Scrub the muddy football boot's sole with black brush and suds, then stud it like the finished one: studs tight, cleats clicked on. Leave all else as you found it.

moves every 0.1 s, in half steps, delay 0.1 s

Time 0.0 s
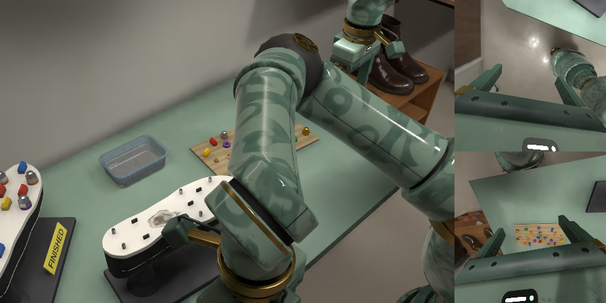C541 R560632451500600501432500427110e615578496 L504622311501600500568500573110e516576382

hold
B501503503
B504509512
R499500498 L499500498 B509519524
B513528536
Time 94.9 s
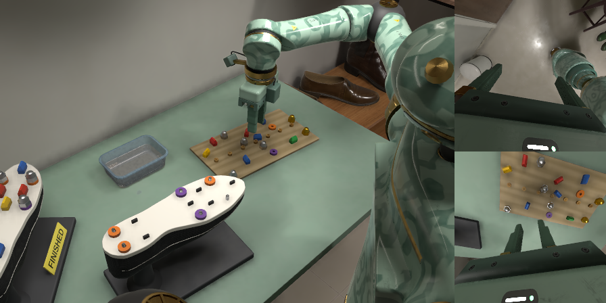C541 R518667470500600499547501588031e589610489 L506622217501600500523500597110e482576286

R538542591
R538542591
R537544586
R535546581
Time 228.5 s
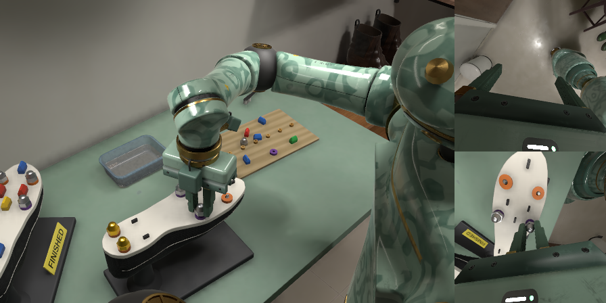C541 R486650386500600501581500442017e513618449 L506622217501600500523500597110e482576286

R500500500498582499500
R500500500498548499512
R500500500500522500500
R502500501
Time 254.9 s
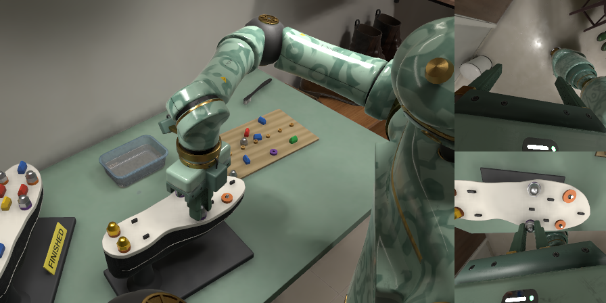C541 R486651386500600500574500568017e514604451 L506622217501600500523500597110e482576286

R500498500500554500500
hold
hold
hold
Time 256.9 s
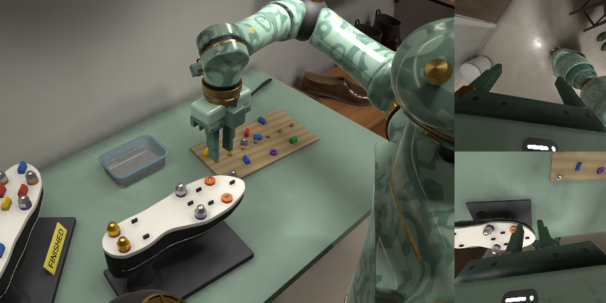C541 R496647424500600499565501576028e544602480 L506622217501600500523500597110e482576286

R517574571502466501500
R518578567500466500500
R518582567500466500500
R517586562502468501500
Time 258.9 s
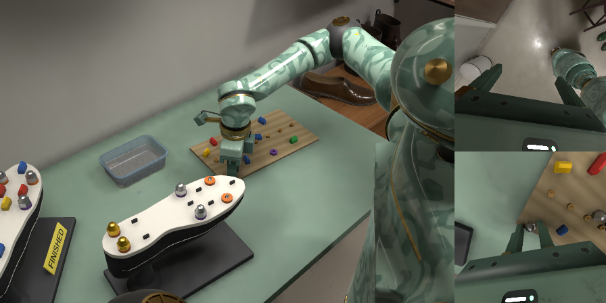C541 R503692452500600500519500598028e563618486 L506622218501600500523500597110e482576286

R502498501500500500472
hold
hold
hold
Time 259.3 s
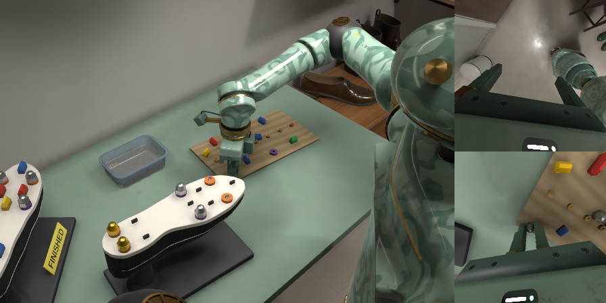C541 R503692452500600500519500598017e563618487 L506622218501600500523500597110e482576286

hold
hold
R500484500
R501464498500498500500
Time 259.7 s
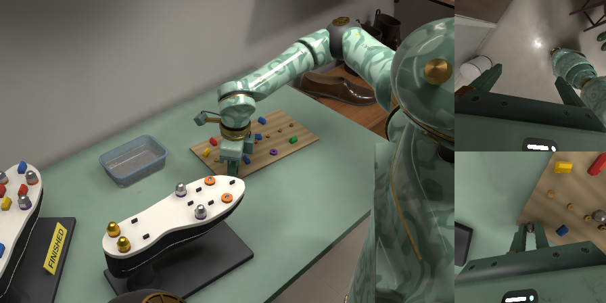C541 R503692452500600500519500598017e563618487 L506622217501600500523500597110e482576286

R497436487500492500500e498470501
R492414473500484500500
R488402460500474500500
R486404449500468500500
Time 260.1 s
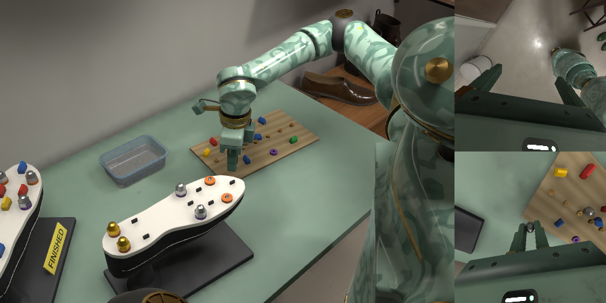C541 R502677448500600500511500599017e561611486 L506622218501600500523500597110e482576286

R484408442500466500500
R484410436501466498500
R483414431501466498500
R481418429498466499500
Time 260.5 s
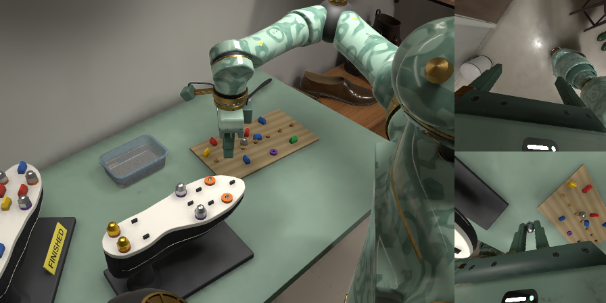C541 R498658435500600501487499599017e550603482 L506622218501600500523500597110e482576286

R479430422498466499500
R476446417500468500500
R474470409500468500500
R474494410498472501500
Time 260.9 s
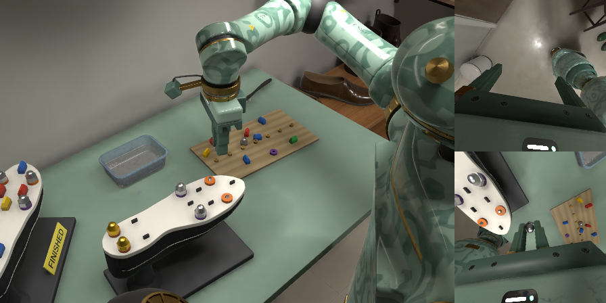C541 R493645419500600501463500593017e536595473 L506622218501600500523500597110e482576286

R484514436498480501500
R492524467500490500500
R498518491500496500500
R501508498
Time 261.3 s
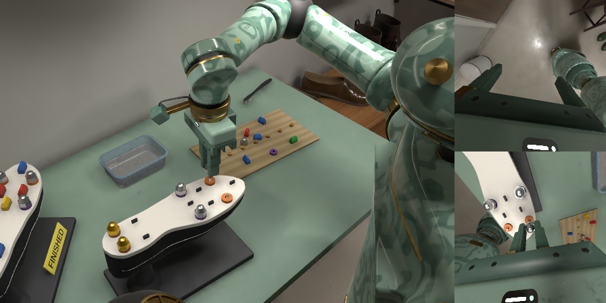C541 R489647407501600501452500588017e528597467 L506622217501600500523500597110e482576286

hold
hold
hold
R501502502
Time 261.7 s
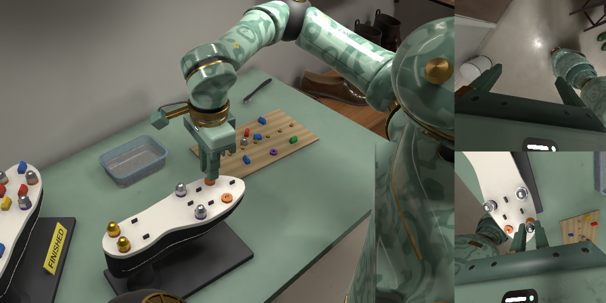C541 R489648407500600500451500587017e528597467 L506622217501600500523500597110e482576286

R501506502
R502508501
R500508500
R500508500
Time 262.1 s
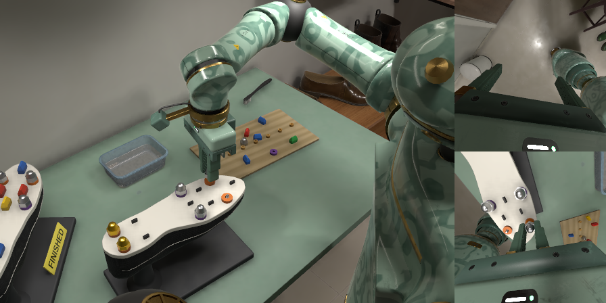C541 R490649407500600500452500587017e528598467 L506622217501600500523500597110e482576286

R502508501
R502504501
R502502501
hold
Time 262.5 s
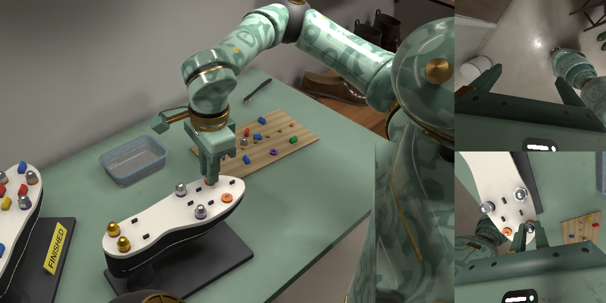C541 R489650407500600500451500587017e528598468 L506622217501600500523500597110e482576286

hold
R502500501500546500500
R502500501500594500500
R502500501498614499500
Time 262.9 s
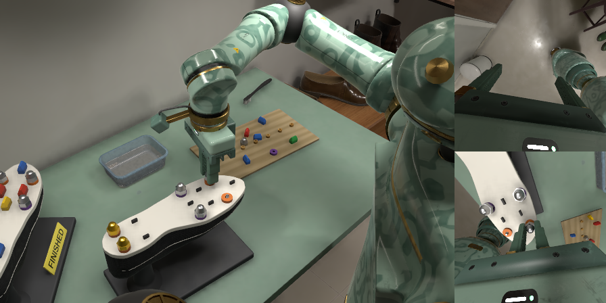C541 R489650407500600500472500596017e528600468 L506622217501600500523500597110e482576286

R502500501498614499500
R502500501501614498500
R502500501501614498500
R502500499498614499500
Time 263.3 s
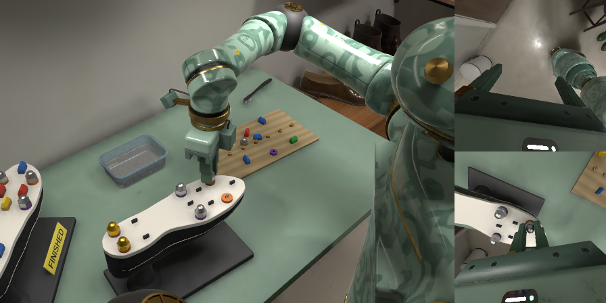C541 R489650408500600500552500586017e528604468 L506622217501600500523500597110e482576286

R502500499498616499500
R502500499499614498500
R502500499499614498500
R502500499499614498500
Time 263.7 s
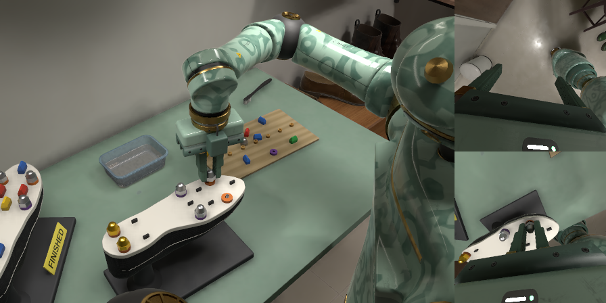C541 R490650408500600500598500519017e527610468 L506622218501600500523500597110e482576286

R501500498501614498500
R501500496501614498500
R501500496498612499500
R501500498498604499500
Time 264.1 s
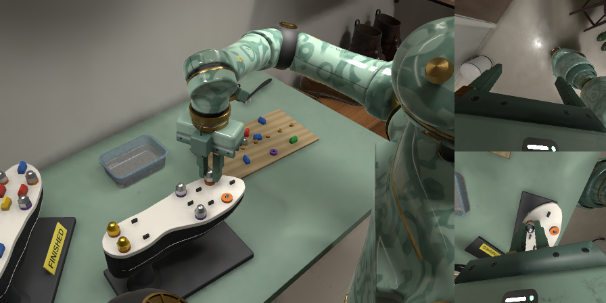C541 R490651408500600501580500440017e526615466 L506622218501600500523500597110e482576286

R501500498498592499512
R501500498498556499500
R501500498498522499500
hold
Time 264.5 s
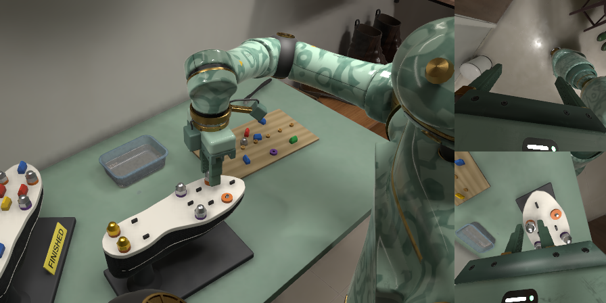C541 R490651407500600500538500408029e526618466 L506622217501600500523500597110e482576286

hold
hold
R500498500502452501500
R498498499502406501500
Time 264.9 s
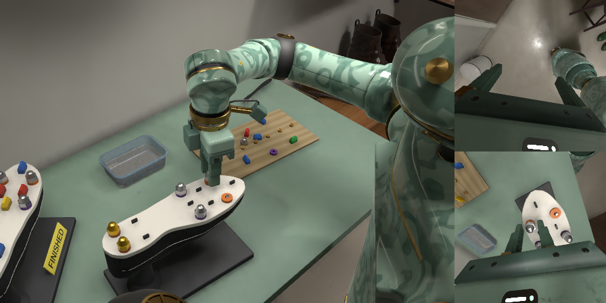C541 R490651407500600500541500409029e526617466 L506622217501600500523500597110e482576286

R498498499499388502500
R500498500499386502500
R502498501499386502500
R502498501500386500500
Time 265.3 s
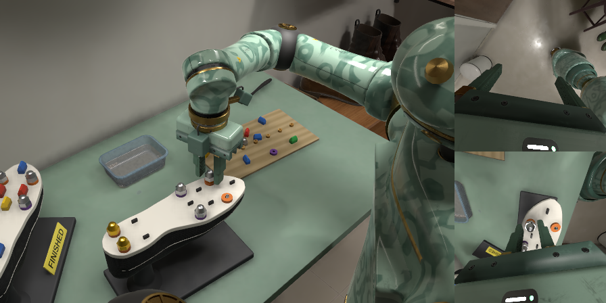C541 R490650407500600500594500467029e527611467 L506622218501600500523500597110e482576286

R502500501500386500500
R500500500499386502500
R500498500499386502500
R502498501499386502500
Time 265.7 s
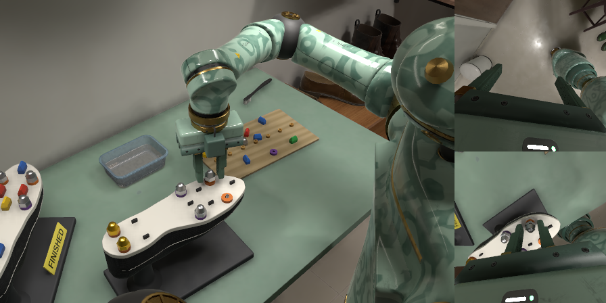C541 R490651407500600500588500547029e527605468 L506622217501600500523500597110e482576286

R502498501499386502500
R502498501500386500500
R502498501500386500500
R501500498499386502500
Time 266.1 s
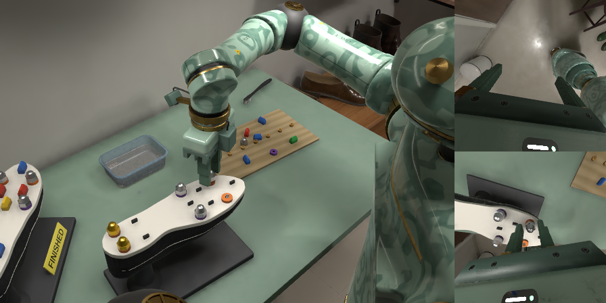C541 R490650407500600500524500597029e528600468 L506622217501600500523500597110e482576286

R500500500499384502500
R502498501499386502500
R500498500499386502500
R500498500499386502500
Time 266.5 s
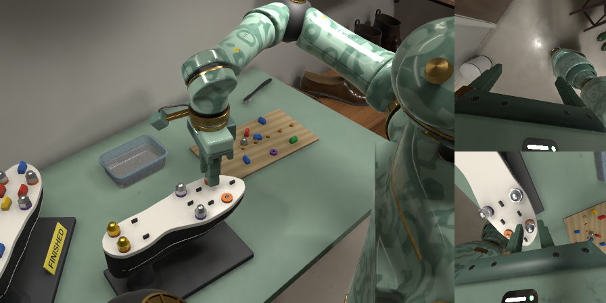C541 R490650407500600500444500583029e529596468 L506622217501600500523500597110e482576286

R500500500500386500500
R502500501500386500500
R502500501499386502500
R502498501499386502500
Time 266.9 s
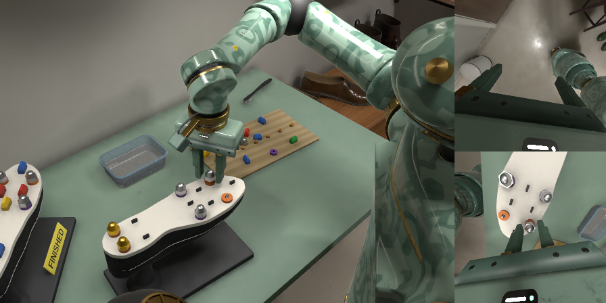C541 R490651407500600500401500515029e530593467 L506622217501600500523500597110e482576286

R502498501500384500500
R500498500500386500500
R500500500499386502500
R500498500499402502470
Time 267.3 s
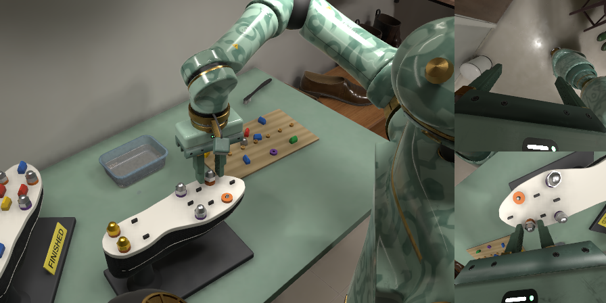C541 R490651407500600500423500436029e530590467 L506622217501600500523500597110e482576286

R502498501500478500500
R501498498501562498500
R501498498501606498500
R501498498500614500500
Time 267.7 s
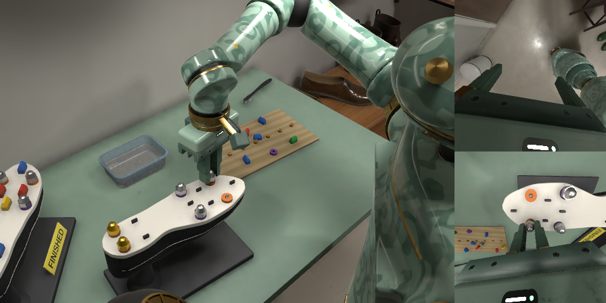C541 R490651408501600500422500437017e530590467 L506622218501600500523500597110e482576286

R501498498500616500500
R501498498500616500500
R501498498500616500500
R501498498500616500500
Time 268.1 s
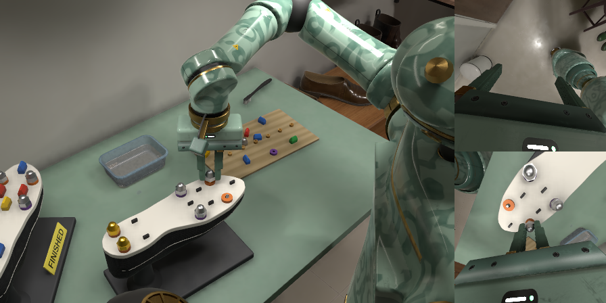C541 R490651408500600500401500516017e530594467 L506622218501600500523500597110e482576286

R501498498500614500500
R501498498500616500500
R499498498500616500500
R499498498498616499500
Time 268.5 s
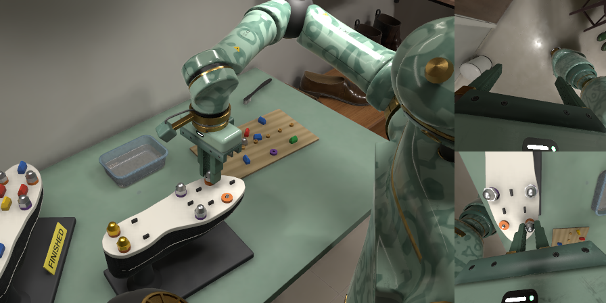C541 R490651407500600500445500584017e529597468 L506622218501600500523500597110e482576286

R499498498498616499500
R499498498500616500500
R498498499501616498500
R498498499498614499500
